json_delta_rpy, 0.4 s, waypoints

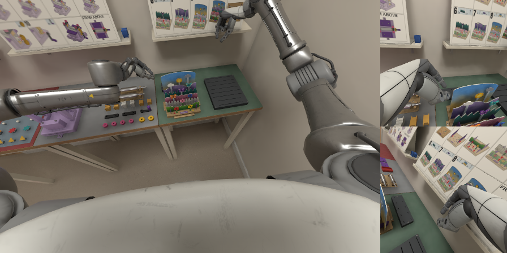R 815 -233 293, 9 23 -97, 77 61 21, 4, tips 16 36 134, 17 65 135, 7 47 80, -11 43 71. L 673 126 211, 23 -60 -76, -97 -21 -12, 4, tips 16 -36 135, 17 -65 135, 7 -47 79, -11 -43 71. Base. Camera 124 -7 620, 50 -5 -86, -11 -99 0

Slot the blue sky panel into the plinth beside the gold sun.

{"right": {"position": {"x": -0.2, "y": 0.7, "z": 0.2}, "thumb": {"thumb_x": 0.1, "thumb_y": -0.1, "thumb_z": -0.4}, "index": {"index_x": -0.1, "index_y": 0.0, "index_z": 0.0}, "middle": {"middle_x": 0.0, "middle_y": -0.1, "middle_z": 0.0}, "ring": {"ring_x": 0.0, "ring_y": 0.0, "ring_z": 0.1}}, "left": {"position": {"x": -30.7, "y": 45.4, "z": 31.5}, "rotation": {"roll": 0.0, "pitch": 0.2, "yaw": -0.3}, "thumb": {"thumb_x": 0.1, "thumb_y": -0.1, "thumb_z": 0.0}, "index": {"index_x": 0.2, "index_y": 0.0, "index_z": -0.1}, "middle": {"middle_x": -0.1, "middle_y": 0.0, "middle_z": -0.2}, "ring": {"ring_x": 0.0, "ring_y": 0.0, "ring_z": 0.5}}}
